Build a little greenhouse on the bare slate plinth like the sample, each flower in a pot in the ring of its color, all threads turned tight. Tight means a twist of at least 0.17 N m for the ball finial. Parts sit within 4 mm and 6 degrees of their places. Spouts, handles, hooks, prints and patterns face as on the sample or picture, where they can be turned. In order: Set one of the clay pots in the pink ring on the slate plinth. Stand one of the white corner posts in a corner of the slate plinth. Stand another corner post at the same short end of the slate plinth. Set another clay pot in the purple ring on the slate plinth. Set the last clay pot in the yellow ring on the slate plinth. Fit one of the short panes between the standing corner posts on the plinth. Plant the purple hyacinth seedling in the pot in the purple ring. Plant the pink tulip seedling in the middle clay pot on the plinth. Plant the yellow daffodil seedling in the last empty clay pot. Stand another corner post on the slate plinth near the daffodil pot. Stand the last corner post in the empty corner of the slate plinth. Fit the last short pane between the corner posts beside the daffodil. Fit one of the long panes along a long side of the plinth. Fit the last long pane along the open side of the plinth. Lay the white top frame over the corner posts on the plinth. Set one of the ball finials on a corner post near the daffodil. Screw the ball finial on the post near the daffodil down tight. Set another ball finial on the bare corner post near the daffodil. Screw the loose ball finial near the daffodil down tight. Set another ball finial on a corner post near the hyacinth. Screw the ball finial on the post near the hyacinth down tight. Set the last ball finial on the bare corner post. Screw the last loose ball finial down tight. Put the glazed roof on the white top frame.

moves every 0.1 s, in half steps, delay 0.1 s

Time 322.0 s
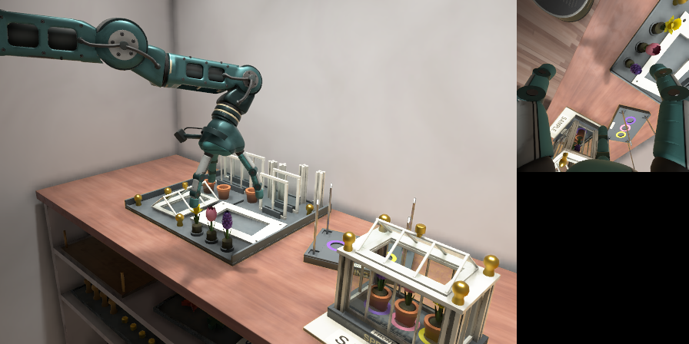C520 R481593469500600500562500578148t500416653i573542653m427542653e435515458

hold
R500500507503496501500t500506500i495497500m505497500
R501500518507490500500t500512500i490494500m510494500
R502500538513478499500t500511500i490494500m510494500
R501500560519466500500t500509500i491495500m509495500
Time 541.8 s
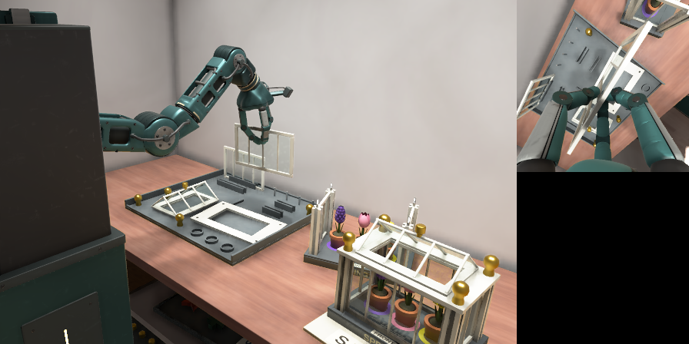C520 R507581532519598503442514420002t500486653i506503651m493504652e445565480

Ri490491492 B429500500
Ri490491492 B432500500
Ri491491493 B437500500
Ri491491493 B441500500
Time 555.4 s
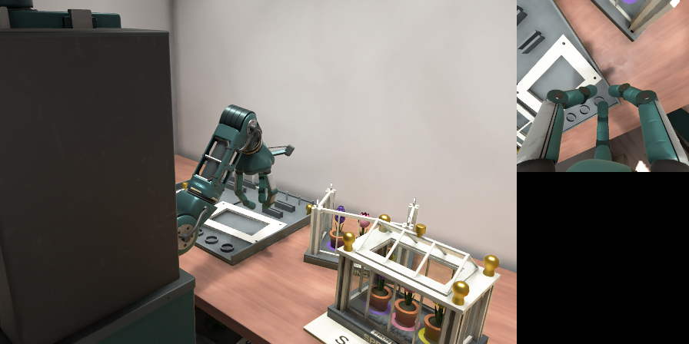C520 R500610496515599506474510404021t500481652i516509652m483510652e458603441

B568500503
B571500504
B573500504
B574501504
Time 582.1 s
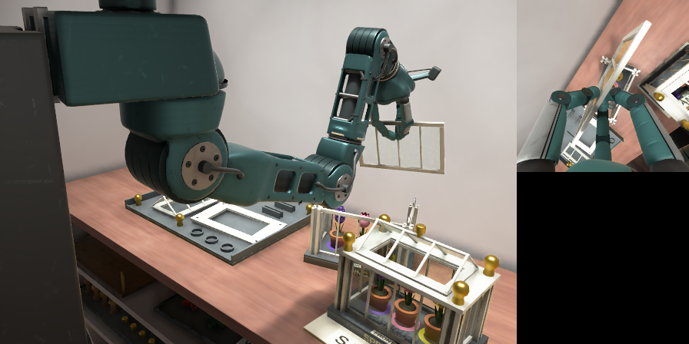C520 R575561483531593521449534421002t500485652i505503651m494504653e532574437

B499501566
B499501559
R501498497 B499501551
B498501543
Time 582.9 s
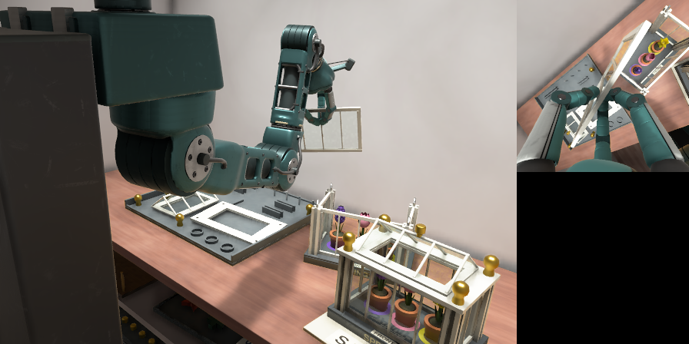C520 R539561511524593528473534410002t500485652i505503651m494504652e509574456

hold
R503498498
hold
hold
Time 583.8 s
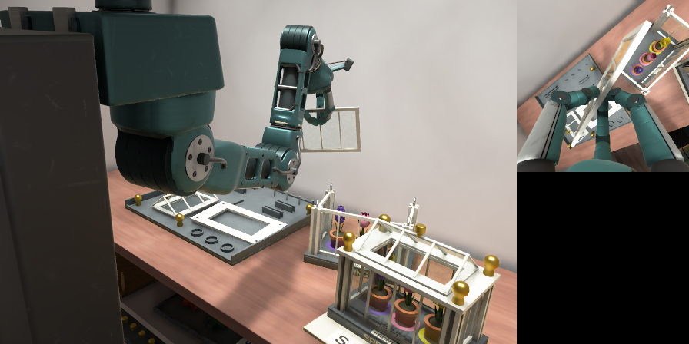C520 R539561511524593528473534410002t500485652i505503651m494504653e508574457

R523508491494502501500
R544516485489504505500
R562524479484508508500
R579534473479510508500
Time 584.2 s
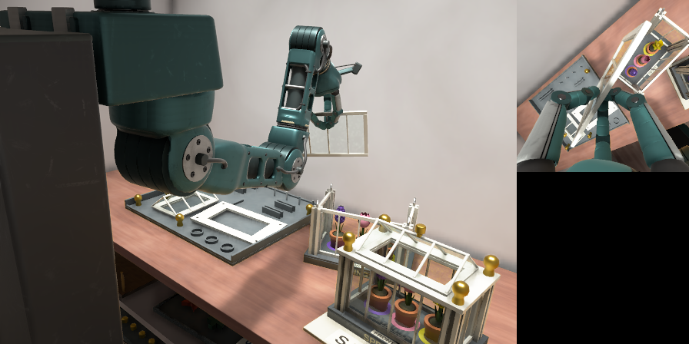C520 R545564509522595522470528409002t500485652i505503651m494504653e511573455

R588536472477510509500
R587536470477510509500
R579534473479508508500
R564528478483508506500
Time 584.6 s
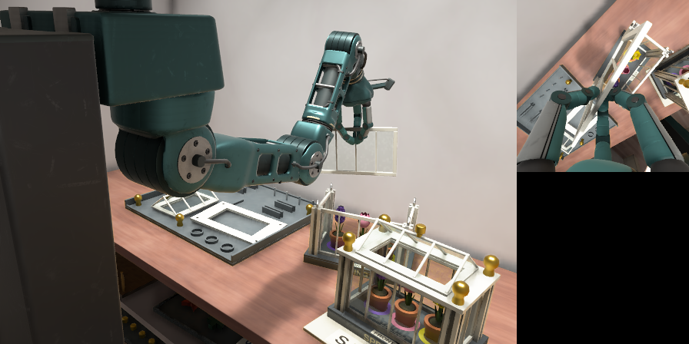C520 R563571502516599505462511408002t500485652i505503651m494504653e520568451

R551522483486506504500
R535516488490504503500
R521510492
hold
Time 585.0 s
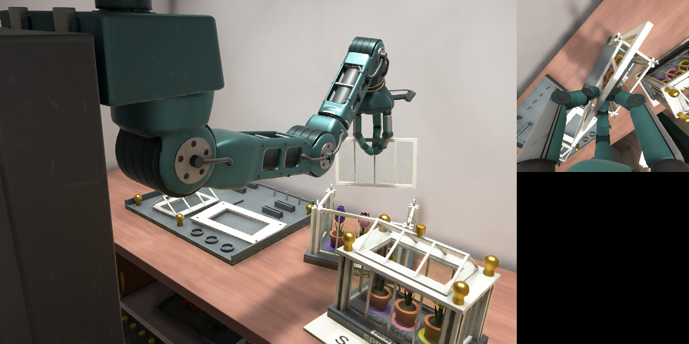C520 R573576499512599495458500409002t500485652i505503651m494504653e525563449

R502500499499500498500
hold
hold
hold
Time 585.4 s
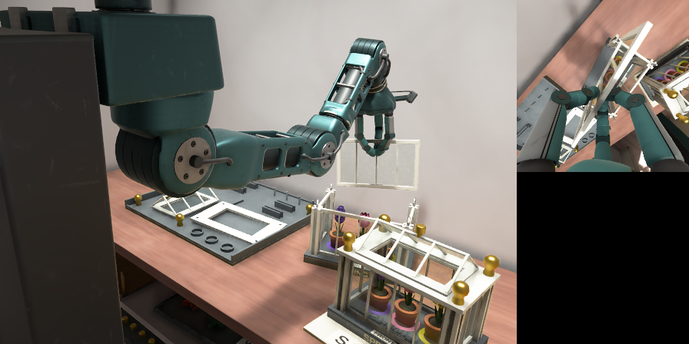C520 R573576499513599494458500409002t500485652i505503651m494504653e525562448

hold
R500502500504502502500
R500504500506504506500
R501508497510506508500
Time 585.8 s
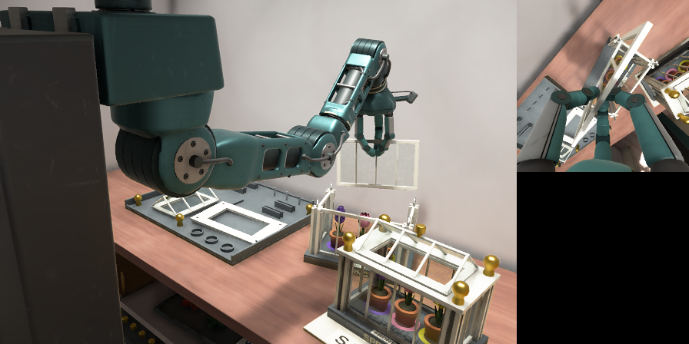C520 R573577499512599496457501410002t500485652i505503651m494504653e526563448

R501512497512506509500
R499518498511506507500
R499522498508504505500
R500522500
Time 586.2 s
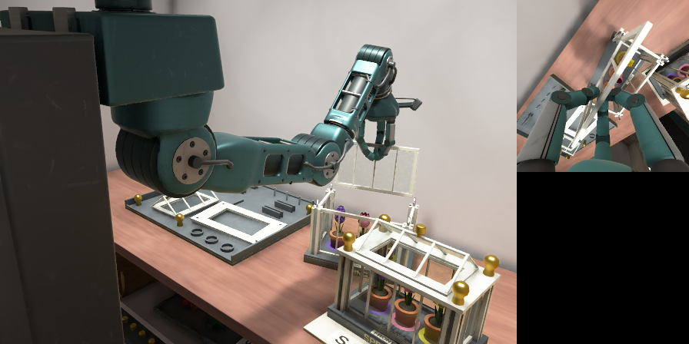C520 R573580499506600503453505412002t500485652i505503651m494504653e527566446

R500518500
R500510500
hold
hold
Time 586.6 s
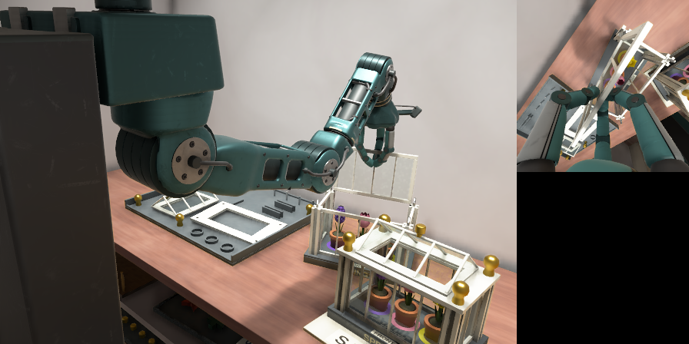C520 R573583499505600504453506412002t500485652i505503651m494504653e527569445

hold
hold
R500500500501500502500
hold
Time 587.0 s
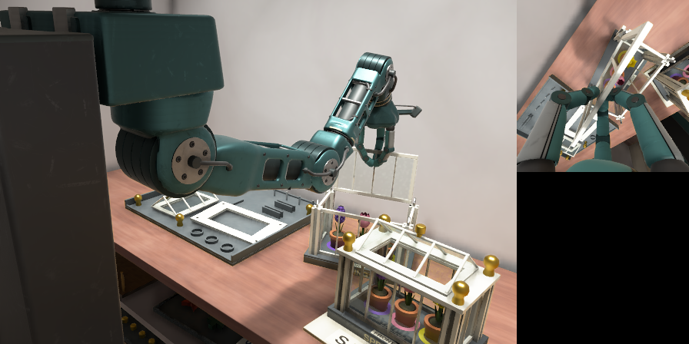C520 R573583499505600504453506412002t500485652i505503651m494504653e527569445

R499500498501500502500
R499502498
R499506498
R500508500
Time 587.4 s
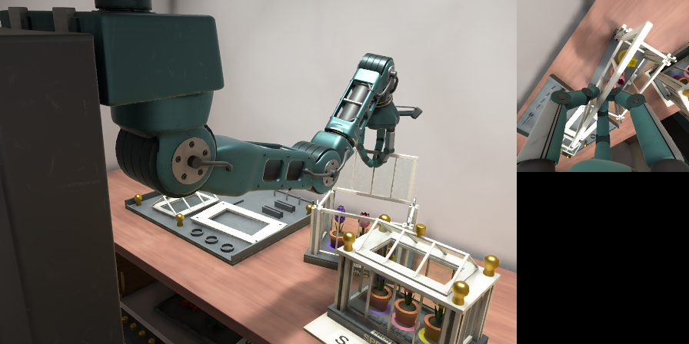C520 R573584498504600504453506412002t500485652i505503651m494504653e527570444

R500508500
R500508500
hold
hold
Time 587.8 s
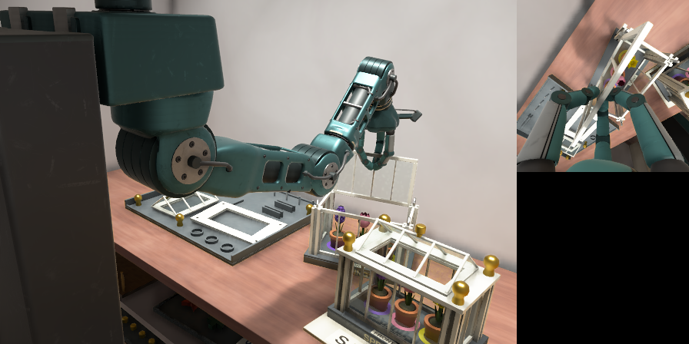C520 R573586498504600504453506412002t500485652i505503651m494504653e527571444

hold
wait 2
R500510500
R498524501
R498544501
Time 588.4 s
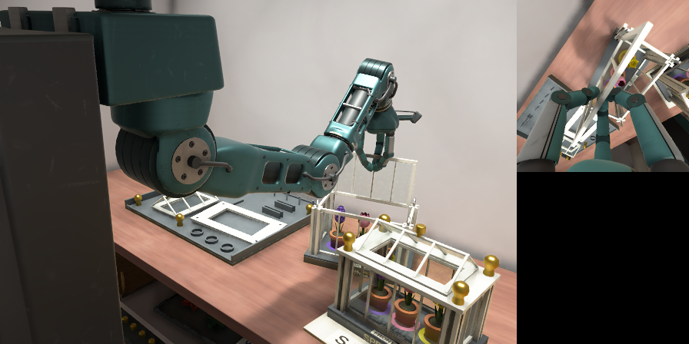C520 R573587498504600504453506412002t500485652i505503651m494504653e527571444

R500558500
R499572498
R499578498
R500572500
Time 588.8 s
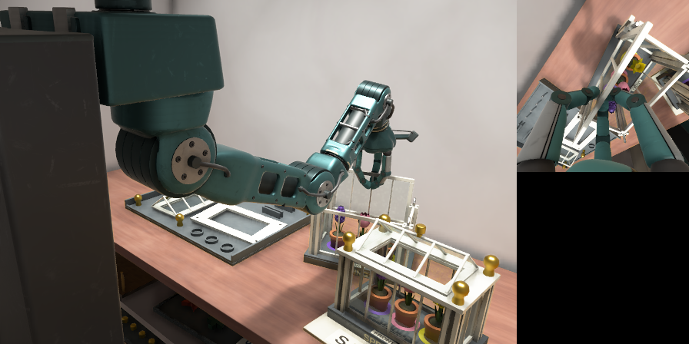C520 R573600498504600504453505412002t500485652i505503651m494504653e525579442

R500564500
R500550500
R500536500
R500522500501500497500
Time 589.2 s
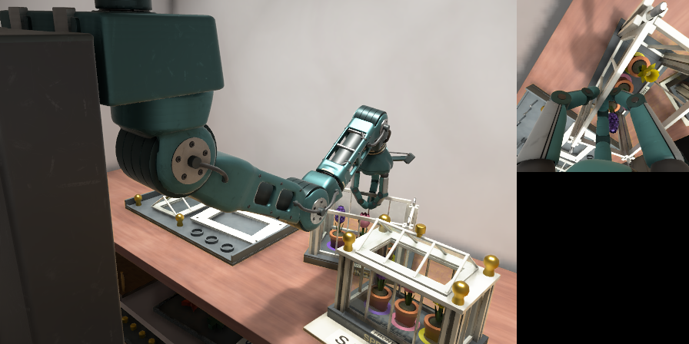C520 R573613499504600504453506412002t500485652i505503651m494504653e522587439

R499514498
R500506500
R500500500
hold
hold
